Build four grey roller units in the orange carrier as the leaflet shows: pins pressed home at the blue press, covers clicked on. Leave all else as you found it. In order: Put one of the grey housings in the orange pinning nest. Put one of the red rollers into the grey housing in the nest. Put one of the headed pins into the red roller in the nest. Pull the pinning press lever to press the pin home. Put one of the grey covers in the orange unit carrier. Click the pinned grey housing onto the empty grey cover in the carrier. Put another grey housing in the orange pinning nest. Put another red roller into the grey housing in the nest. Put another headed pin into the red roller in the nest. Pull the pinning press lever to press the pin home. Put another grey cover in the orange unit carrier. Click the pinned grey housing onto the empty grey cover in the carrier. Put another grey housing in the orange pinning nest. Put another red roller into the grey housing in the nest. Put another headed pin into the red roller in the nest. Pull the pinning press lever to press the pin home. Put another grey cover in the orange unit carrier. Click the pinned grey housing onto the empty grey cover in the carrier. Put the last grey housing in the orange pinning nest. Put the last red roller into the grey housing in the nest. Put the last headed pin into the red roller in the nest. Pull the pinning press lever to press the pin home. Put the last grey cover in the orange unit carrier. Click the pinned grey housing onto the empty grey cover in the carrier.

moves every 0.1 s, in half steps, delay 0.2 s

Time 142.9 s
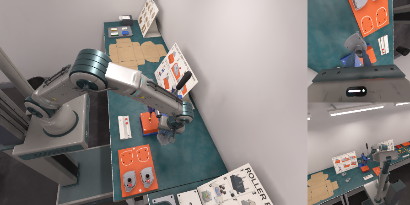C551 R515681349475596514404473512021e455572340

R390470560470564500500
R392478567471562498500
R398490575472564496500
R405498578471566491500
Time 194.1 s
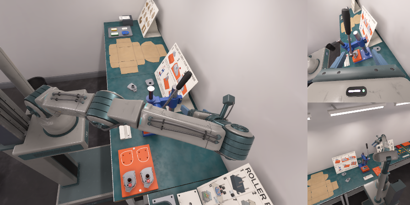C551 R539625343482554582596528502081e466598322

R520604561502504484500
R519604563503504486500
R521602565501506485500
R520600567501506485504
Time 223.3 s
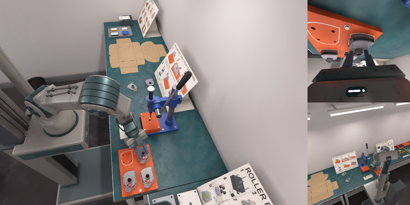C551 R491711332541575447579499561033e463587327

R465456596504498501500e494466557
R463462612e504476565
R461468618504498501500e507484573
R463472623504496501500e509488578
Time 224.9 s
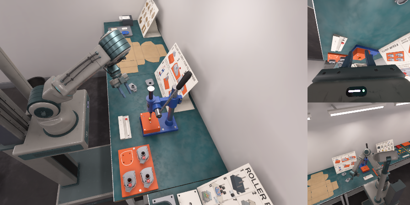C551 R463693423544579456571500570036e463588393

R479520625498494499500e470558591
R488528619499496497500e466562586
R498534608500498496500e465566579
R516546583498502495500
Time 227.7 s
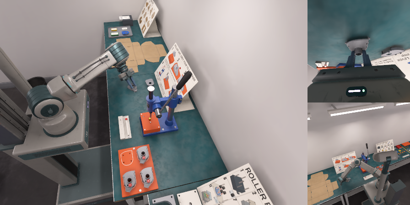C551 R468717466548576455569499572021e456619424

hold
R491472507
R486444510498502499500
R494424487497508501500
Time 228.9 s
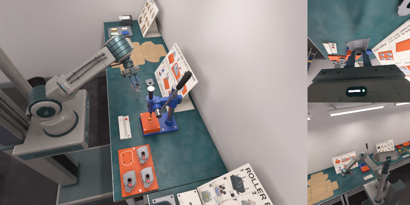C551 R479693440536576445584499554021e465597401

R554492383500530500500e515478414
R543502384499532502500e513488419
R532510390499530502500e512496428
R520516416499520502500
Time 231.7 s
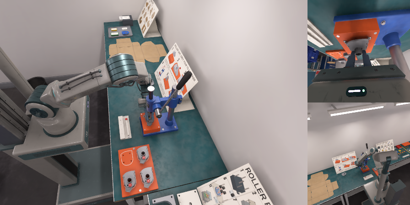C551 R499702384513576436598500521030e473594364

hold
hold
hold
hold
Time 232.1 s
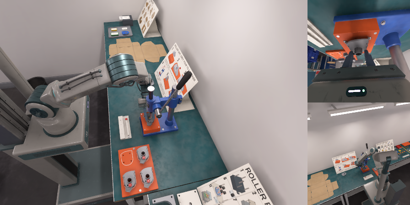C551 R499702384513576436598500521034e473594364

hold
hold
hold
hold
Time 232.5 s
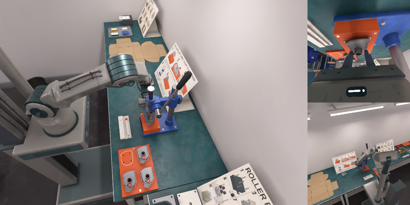C551 R499702384513576436598500521034e473594364

hold
hold
hold
hold
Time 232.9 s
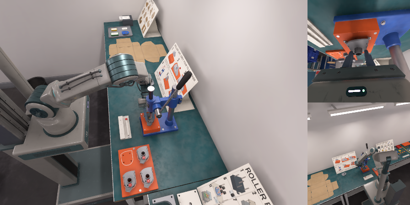C551 R499702384513576436598500521034e473594364

hold
hold
hold
hold
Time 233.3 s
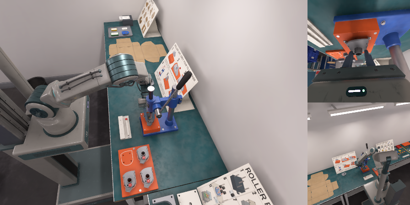C551 R499702384513576436598500521034e473594364

hold
hold
hold
hold
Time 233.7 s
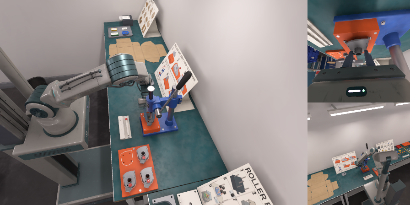C551 R499702384513576436598500521034e473594364

hold
hold
hold
hold
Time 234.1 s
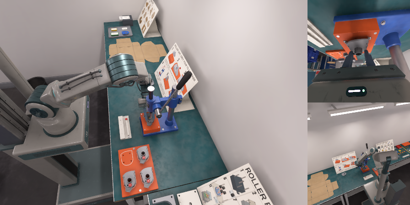C551 R499702384513576436598500521034e473594364

hold
hold
hold
hold
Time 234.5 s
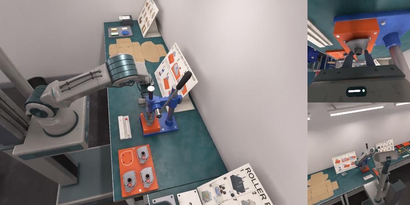C551 R499702384513576436598500521034e473594364

hold
hold
hold
hold
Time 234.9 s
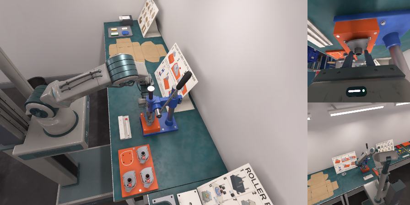C551 R499702384513576436598500521034e473594364

hold
hold
hold
hold
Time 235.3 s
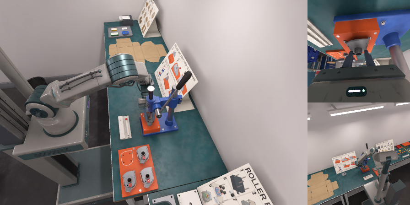C551 R499702384513576436598500521034e473594364

hold
hold
hold
hold
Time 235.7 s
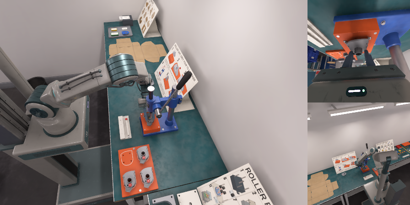C551 R499702384513576436598500521034e473594364

hold
hold
hold
hold
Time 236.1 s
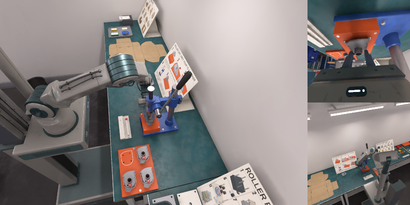C551 R499702384513576436598500521034e473594364

hold
hold
hold
hold
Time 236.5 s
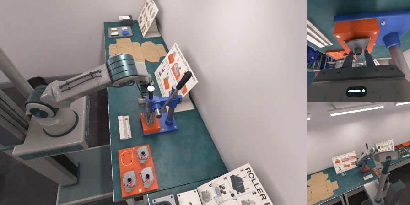C551 R499702384513576436598500521034e473594364

hold
hold
hold
hold
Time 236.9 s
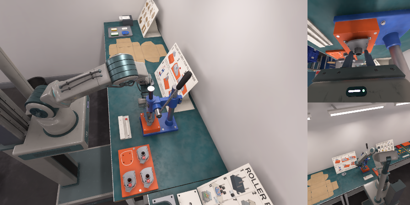C551 R499702384513576436598500521034e473594364

hold
hold
hold
hold
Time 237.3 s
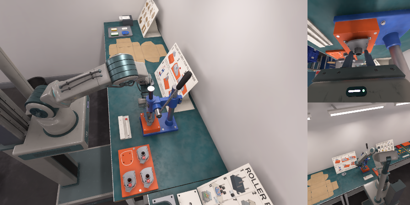C551 R499702384513576436598500521034e473594364

hold
hold
hold
hold
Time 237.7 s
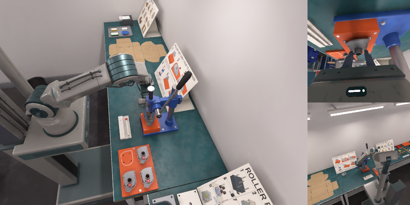C551 R499702384513576436598500521034e473594364

hold
hold
hold
hold
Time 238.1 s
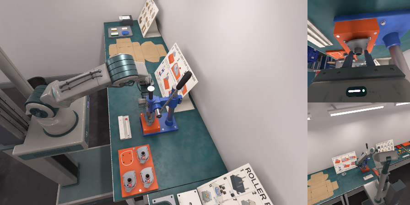C551 R499702384513576436598500521034e473594364

hold
hold
hold
hold
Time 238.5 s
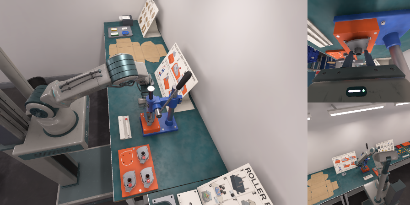C551 R499702384513576436598500521034e473594364

hold
hold
hold
hold
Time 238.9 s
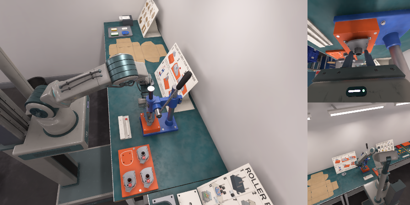C551 R499702384513576436598500521034e473594364

hold
hold
hold
hold
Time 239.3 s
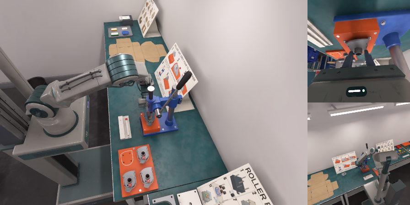C551 R499702384513576436598500521034e473594364

hold
hold
hold
hold
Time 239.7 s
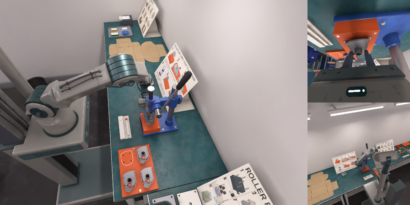C551 R499702384513576436598500521034e473594364

R495482519e497494503
R487466540505500498497e491482507
R468464552521498489500e479458494
R448474553542496479496
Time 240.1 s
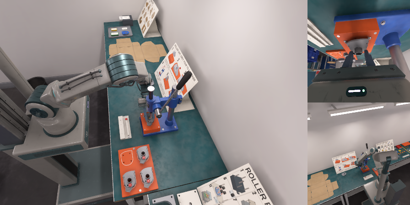C551 R499702384513576436598500521034e473594364

R432486545560498477500
R422498533573498482500e450436411
R419516511579500495500e455462374
R423532489581500511496e460500338
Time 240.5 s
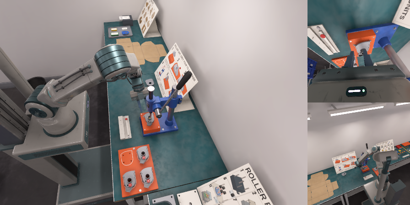C551 R488695396525588460596482520027e466582358

R429542474582500522500e460542308
R433542467579498527500e449576293
R443536468579498527500
R455528473581500524500
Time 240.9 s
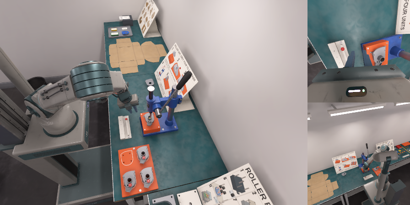C551 R473701395521597514597478508023e457580327

R470518478579502517500
R483508483574504513500
R489510490562504510500
R492516497548502509500
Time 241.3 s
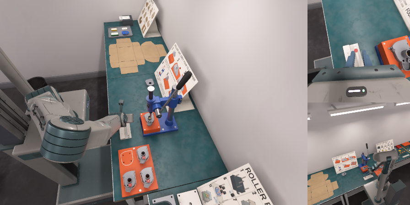C551 R463707389506575566600493500023e445595297

R495524509530500507500
R498532518512500502500
R500526517
hold
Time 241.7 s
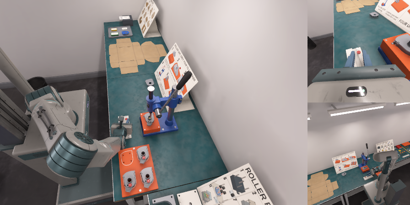C551 R461710388503549587600500496023e448608292

hold
hold
hold
hold
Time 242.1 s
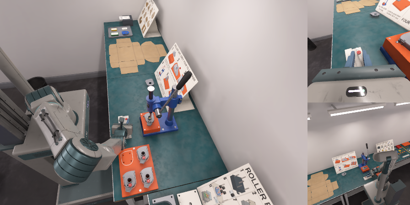C551 R461714390503547588600500496023e449613291

R500508511
R502516524500500500497
R503514527
R501510520
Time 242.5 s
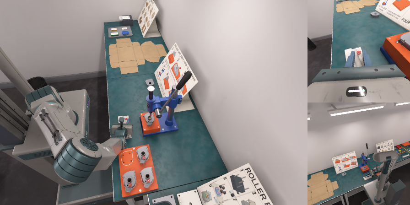C551 R461715391503547588600500496023e449614291

R500504511
hold
hold
R500500500500500500480
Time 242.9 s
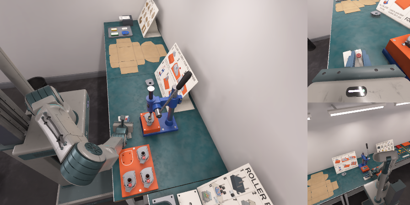C551 R461717396503547588600500497020e451620291

hold
hold
hold
hold
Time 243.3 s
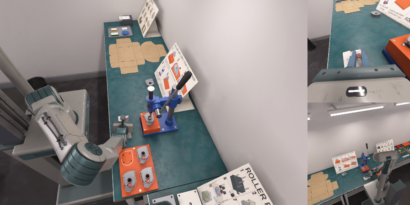C551 R461717396503547588600500497014e451620291

hold
hold
hold
hold
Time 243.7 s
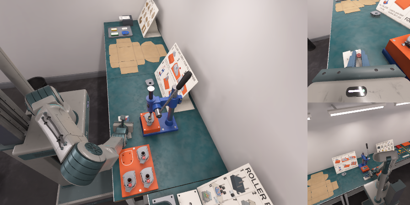C551 R461717396503547588600500497014e451620291

hold
hold
R501474496
R507448488
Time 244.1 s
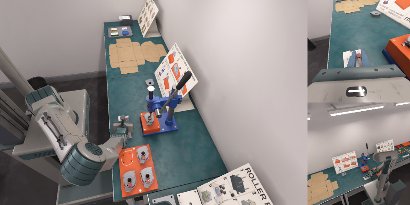C551 R461717396503547588600500497014e451620291

R527436463500498500500
R548436441502496501500
R567450422
R579468414
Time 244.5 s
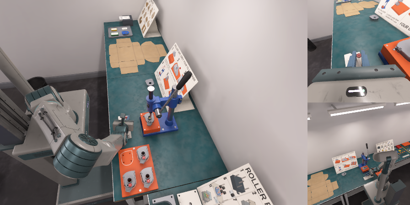C551 R464708392503547588600500497014e450606294

R593480417499500502500
R600486432
R598490470498502499500
R590496505501504498500
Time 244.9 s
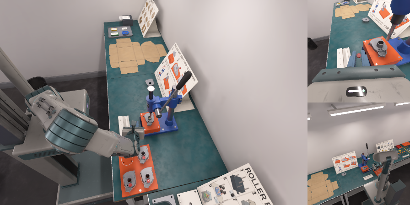C551 R481700374501547588600501498014e450592303

R560502539501504498500
R530508556
R511508551
R505510534
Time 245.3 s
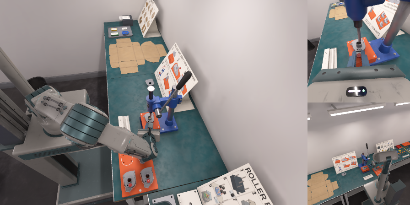C551 R498698372502547588600500497014e456594308

R501506515
hold
hold
R500500500
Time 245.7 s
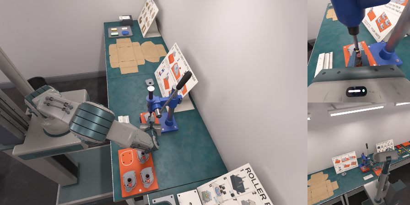C551 R500700382503547588600500496014e459596311

hold
hold
hold
R497504503
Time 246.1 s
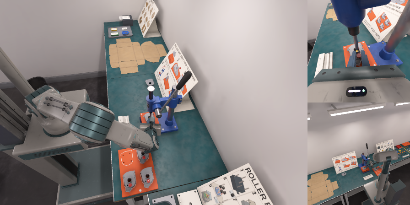C551 R500700382503547588600500496014e459596311

R496510505
R499510504
R499508502
R500504500
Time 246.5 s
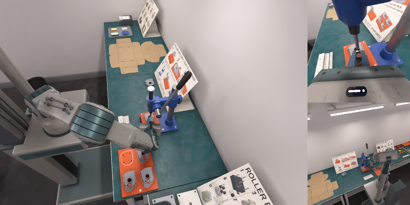C551 R500701382503547588600500496014e459597311

hold
hold
R500502500500500500510
R500502500500500500507
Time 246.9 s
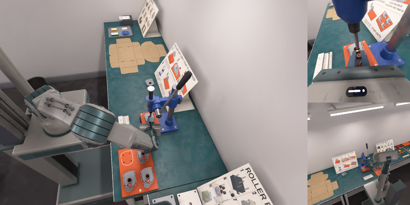C551 R500702383503546588600500496014e459598310

R500500500
hold
hold
hold
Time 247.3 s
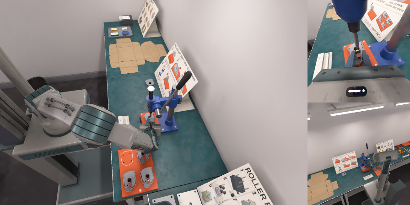C551 R500702383503546589600500496021e459598310

hold
hold
hold
hold
